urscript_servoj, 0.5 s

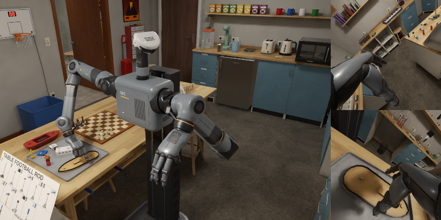R joints 5 106 -65 117 -29 32 53, 278 -321 50, 1 -1 -100, 7 100 -1, 71, tips 17 -13 122, 29 106 124, 6 43 75, -13 40 66. L joints -3 61 43 132 74 -103 20, 418 439 405, 0 0 -100, -100 0 0, 96, tips 17 13 122, 29 -106 123, 6 -107 125, -18 -107 121. Torso joints 715. Base. Camera 938 838 914, -72 -56 -42, -62 79 0
servoj([0.0886, 1.8552, -1.1348, 2.0439, -0.5120, 0.5545, 0.9224]) # right
rq_move(67) # right
set_thumb([0.017, -0.013, 0.122]) # right
set_index([0.029, 0.106, 0.124]) # right
set_middle([0.006, 0.043, 0.075]) # right
set_ring([-0.013, 0.040, 0.066]) # right
servoj([-0.0608, 1.0721, 0.7455, 2.3027, 1.2844, -1.7966, 0.3516]) # left
rq_move(0) # left
set_thumb([0.017, 0.013, 0.122]) # left
set_index([0.029, -0.106, 0.123]) # left
set_middle([0.006, -0.107, 0.125]) # left
set_ring([-0.018, -0.107, 0.121]) # left
set_torso([0.715])
set_base([0.000, 0.000, 0.0000])

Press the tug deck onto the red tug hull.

servoj([0.0884, 1.8475, -1.1375, 2.0388, -0.5161, 0.5511, 0.9229]) # right
set_index([0.029, 0.106, 0.123]) # right
set_middle([0.006, 0.044, 0.085]) # right
set_base([0.000, 0.000, -0.0001])
